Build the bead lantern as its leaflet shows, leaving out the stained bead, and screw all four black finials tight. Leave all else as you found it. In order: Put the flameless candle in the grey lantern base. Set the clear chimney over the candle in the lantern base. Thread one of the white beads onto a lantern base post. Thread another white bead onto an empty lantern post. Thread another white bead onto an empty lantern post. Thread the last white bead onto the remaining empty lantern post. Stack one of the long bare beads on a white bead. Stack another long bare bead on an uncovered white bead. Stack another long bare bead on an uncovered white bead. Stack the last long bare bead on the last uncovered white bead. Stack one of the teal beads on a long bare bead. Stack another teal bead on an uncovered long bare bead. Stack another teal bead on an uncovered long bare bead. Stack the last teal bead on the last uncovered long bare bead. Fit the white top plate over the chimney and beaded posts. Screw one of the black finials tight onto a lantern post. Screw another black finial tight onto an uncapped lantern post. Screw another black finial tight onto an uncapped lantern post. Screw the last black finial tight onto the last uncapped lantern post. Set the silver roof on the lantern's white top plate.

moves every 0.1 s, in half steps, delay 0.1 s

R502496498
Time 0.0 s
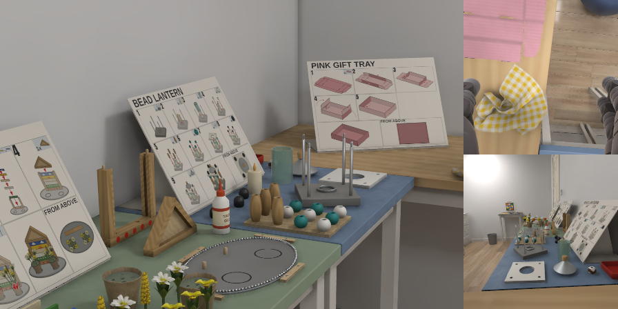C513 R697584723500600500457500410152t500408677i515590678m485590678e799460729

R500496498 B503500500
B510501500
B519502500
B529504500
B537505500
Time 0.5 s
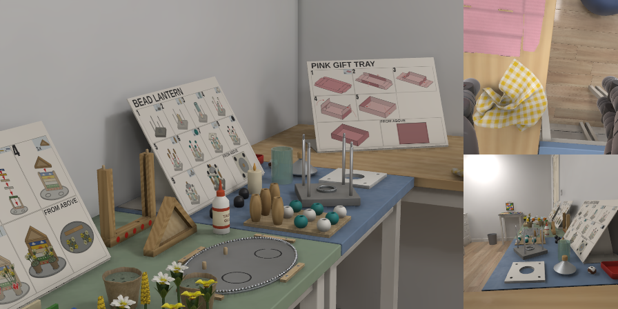C513 R692584725500600500457500410152t500408677i515590678m485590678e794460730

B545505500
B550505500
B554506500
B556507500
B557507500
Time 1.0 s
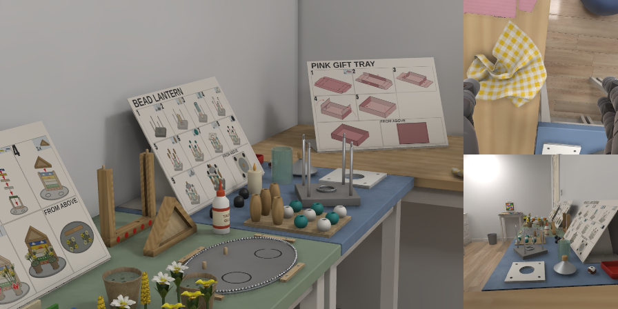C513 R667584733500600500457500410152t500408677i515590678m485590678e772460738

B555506500
B552505500
B546505500
B539505500
B531504500
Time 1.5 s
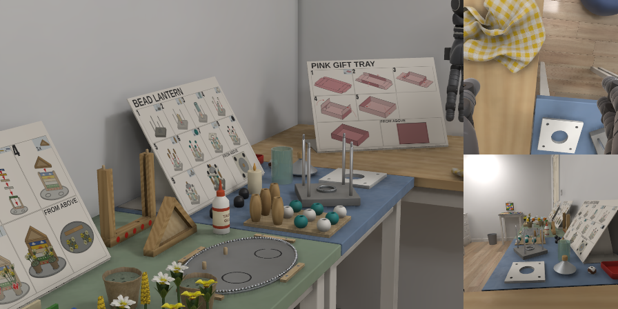C513 R640584742500600500457500410152t500408677i515590678m485590678e742460748

B521502500
B511501500
hold
hold
hold
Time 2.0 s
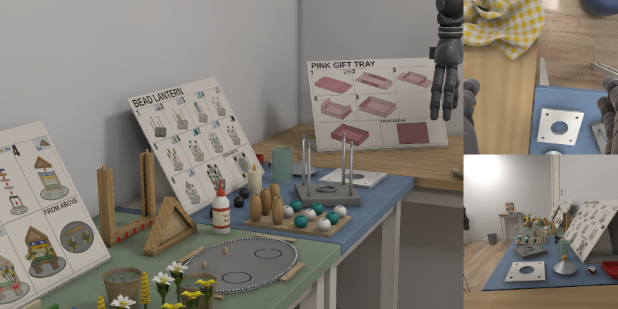C513 R635584744500600500457500410152t500408677i515590678m485590678e737460750

hold
hold
hold
R502496496
hold
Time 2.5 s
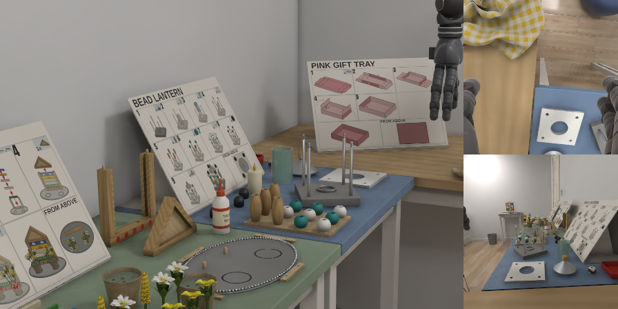C513 R634584744500600500457500410152t500408677i515590678m485590678e736460750

hold
hold
R476490488t500505500i500495500m500495500
R450484479t500512500i500488500m500488500
R422482467
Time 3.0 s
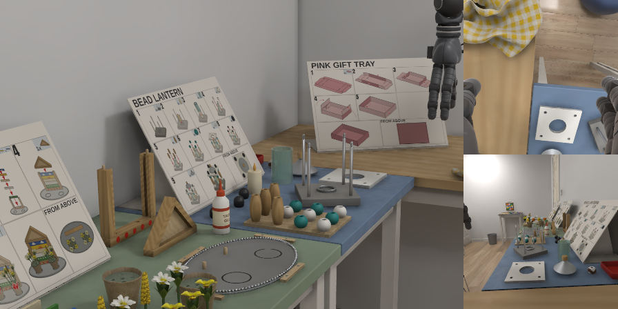C513 R631583743500600500457500410152t500411677i515587679m485587679e735459749

R405484461t500510499i500490499m500490499
R399486459t500508499i500490499m500490499
R397488459t500507500i500489500m500489500
R397488459t500506500i500488500m500488500
R397490459t500506500i500487500m500487500
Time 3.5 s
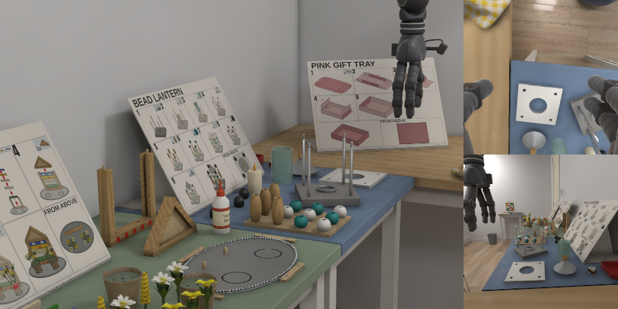C513 R603580732501600500457501410118t500427677i515567678m485567678e701446743

R397490459t500507500i500488500m500488500e402498483
R395490457t500508500i500488500m500488500e408524495
R395492459t500508500i500488500m500488500e408528493
R397494461t500509500i500488500m500488500e406520483
R397492457t500509500i500488500m500488500e408530487
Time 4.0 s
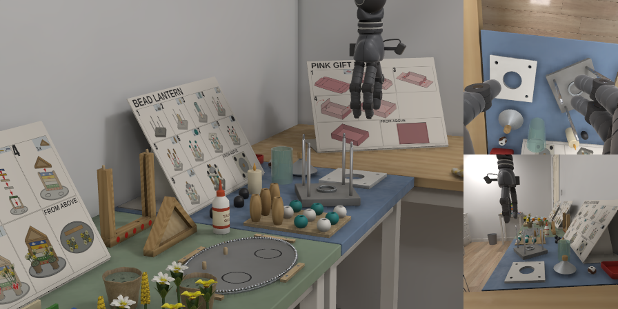C513 R578579723501600500457500410091t500437677i515551678m485551678e680447739

R401494457t500510500i500488500m500488500e412534485
R418498467t500510500i500488500m500488500e424522479
R438498475t500511500i500489500m500489500e442512479
R468498484t500512500i500495500m500495500
R490498492t500512500i500496500m500496500
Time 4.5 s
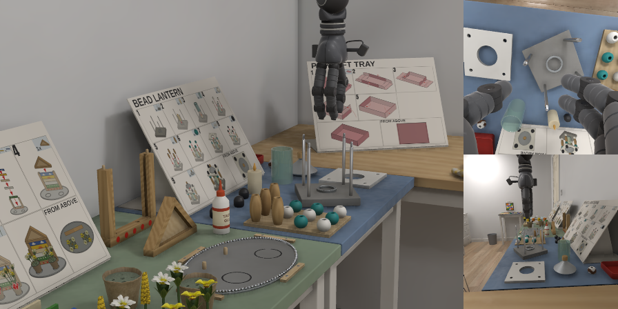C513 R556579715501600500457500410059t500452677i515534678m485534678e658451733

Rt500512500
R502496498t500502499i500496499m500496499
Rt500510498i500491498m500491498
Rt500502500i500499500m500499500
R502496496t500511498i500495499m500495499
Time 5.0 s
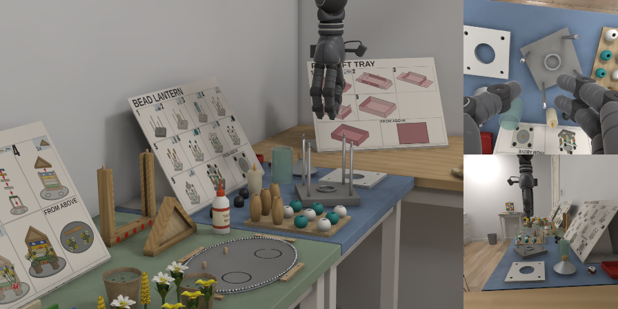C513 R555579714500600500457500410037t500467676i515527677m485527677e657451733

R502494494t500500501i500505501m500505501
hold
hold
R502496498
hold
hold
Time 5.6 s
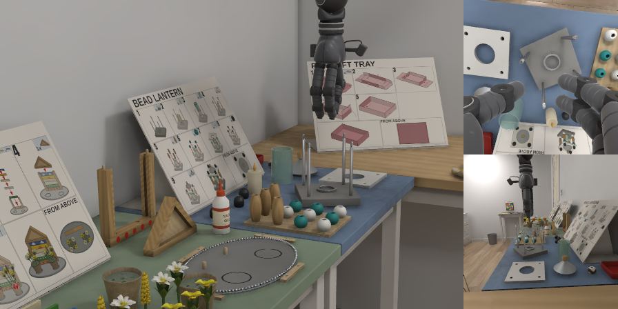C513 R555578714500600500457500410041t500468676i515531678m485531678e657451733

R504498498
R506498500 B500500501
R506496502500502500500 B501501502
R506496502 B501501503
R508498504 B501501503
R512498506 B501501503
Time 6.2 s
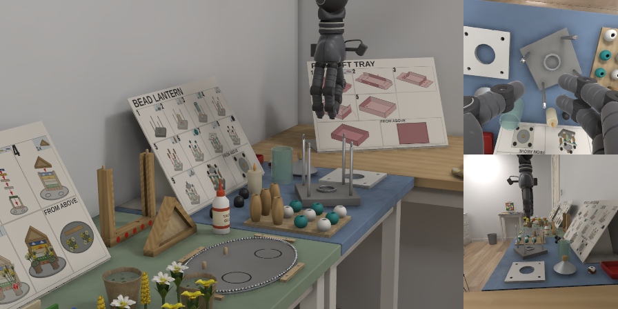C513 R555578714500600500457500410041t500468676i515531678m485531678e657451733

R514496508500502500500 B501501504
R514496508 B501501505
R516498508502502500500 B502502505
R516498510502502500500 B502502505
R518496512500504500500 B502502506
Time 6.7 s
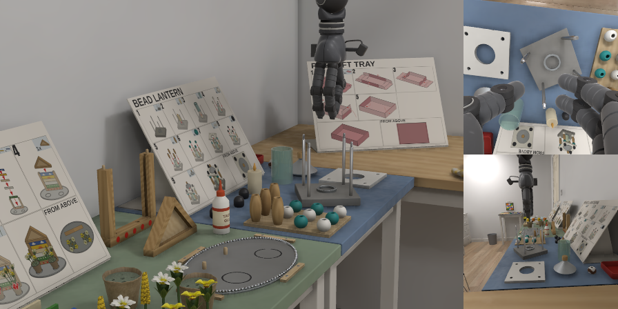C513 R556578714500600500457500410042t500468676i515531678m485531678e657451734

R520496514 B502502507
R522496514500502500500 B502502507
R522496514500502500500 B502502507
R524496516500504500500 B503502508
R526498518 B503503508
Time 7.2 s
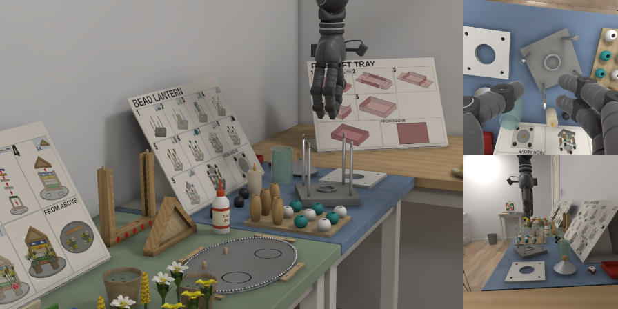C513 R556578714500600500457500410042t500468676i515531678m485531678e657451735

R526498520502504500500 B503503509
R528496518502504500500 B503503509
R530496518500504500500e526512520 B503503510
R532498522500504498500e526516522 B503503510
R530498524500504498500e526512518 B503503510
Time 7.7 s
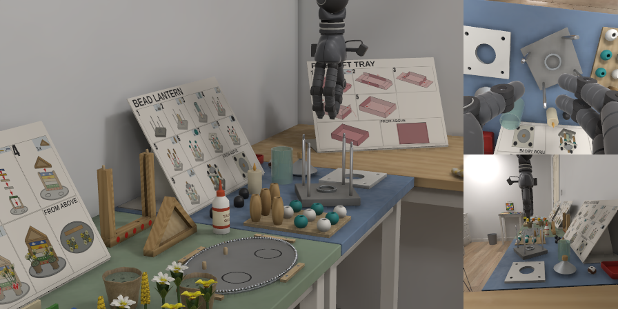C513 R556578714499600500457500410042t500467677i515531678m485531678e657452736

R530496522500504500500 B504503511
R534496522500504500500 B504503511
R534496524500506500500 B503504511
R536496525 B503504512
R536496525502504500500 B504504512
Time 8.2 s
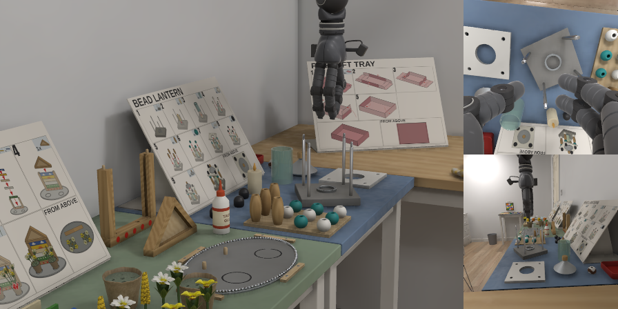C513 R556578715500600500456499410042t500467677i515531678m485531678e657454738

R536498525502506498500 B504504512
R536498525500506498500 B504504512
R536496525500504500500 B504503513
R538496527500504500500 B504504513
R540498527500506500500e538520523 B504504513
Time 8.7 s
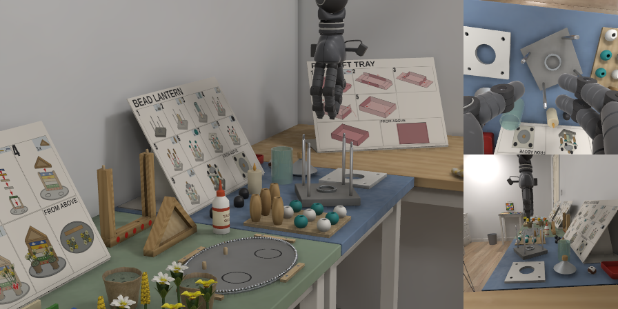C513 R555578715500600500457500410042t500467676i515531678m485531678e657456740

R540498525502506500500e538522523 B504504513
R538496527502504500500 B504504513
R538496527500504498500 B504504513
R540496527500506498500 B504504513
R540496527500506500500 B504504513
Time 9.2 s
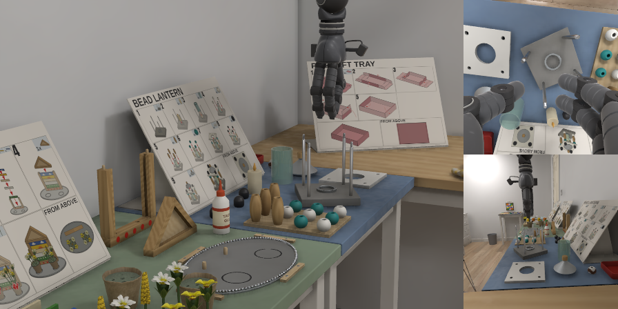C513 R556578715500600500457500410042t500467677i515531678m485531678e657459742

R538496527500506500500 B505504513
R538496527502506500500 B505504513
R538498527502504498500 B504504513
R538498527500504500500 B504504513
R540498525500506500500 B504504512
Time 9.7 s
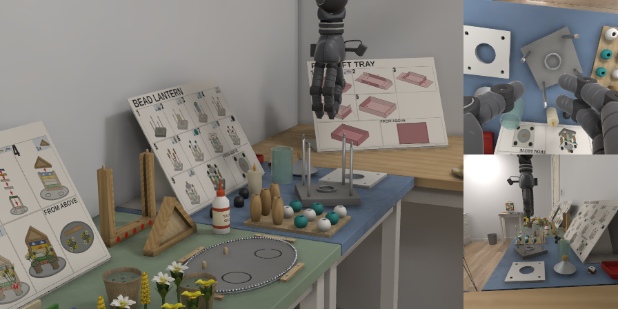C513 R555578715500600500457500410042t500467677i515531678m485531678e657463744

R538496525 B504504512
R536496525502504498500e534528518 B504504512
R536496525502506498500 B504504512
R534498526 B503503512
R534496526500504500500 B503503512
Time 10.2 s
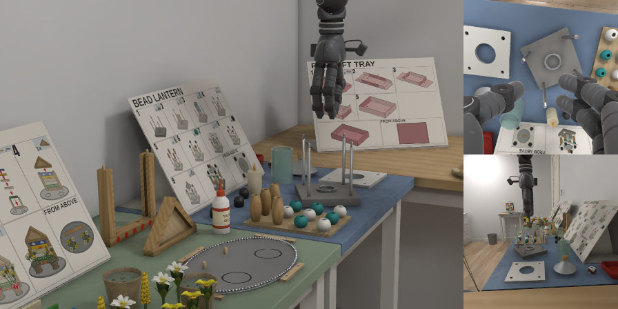C513 R556578715500600500456500410042t500467677i515531678m485531678e658470746

R536496523500506500500 B504504512
R534498522 B504504511
R530498522502504498500 B503503510
R532498522502504498500 B503503510
R532496522502504500500 B503503510
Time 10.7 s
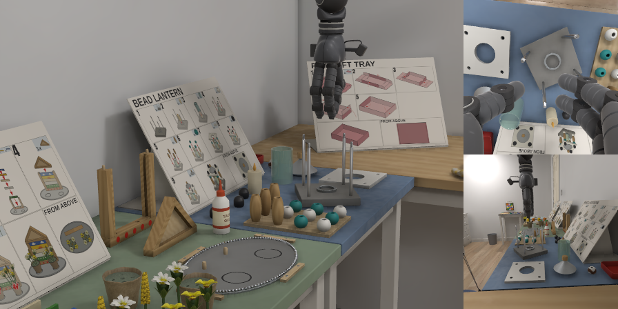C513 R555578715500600500457500410042t500467677i515531678m485531678e658477747

R530496520500504500500e534518510 B503503510
R528496518500504498500e528502504 B503503510
R526496518502504498500e526496502 B503503509
R526498516502504500500e526500502 B503502508
R524496516e528502504 B503502508
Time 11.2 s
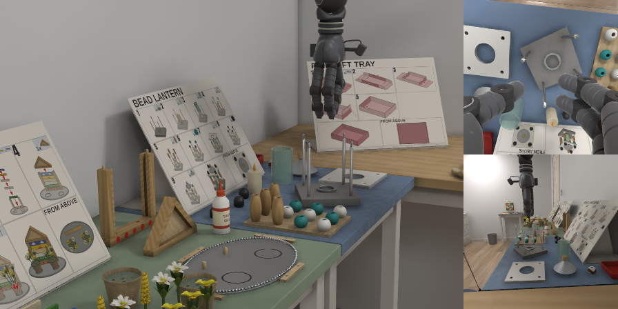C513 R555578715500600500456500410042t500467677i515531678m485531678e658480746

R524498516500502500500e526504504 B502502508
R522498516500504500500e522502502 B502502507
R522496514e522504502 B502502506
R518494512e518502502 B502502506
R518496510500502498500e514502502 B502502506
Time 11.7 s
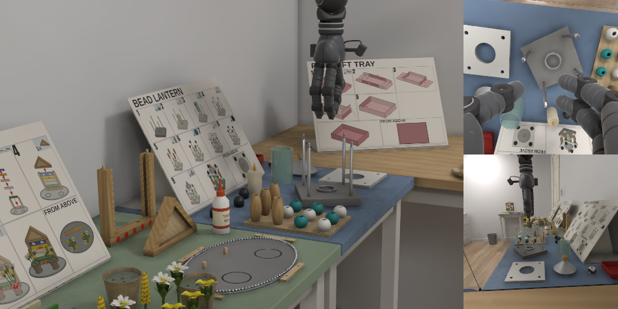C513 R555578715500600500456500410042t500467677i515531678m485531678e659480746

R516496508e514502502 B502502505
R514498508502502500500e514504502 B501502504
R512496506e514504502 B501501504
R512496506500502500500e510504502 B501501503
R510498504e508504502 B501501503
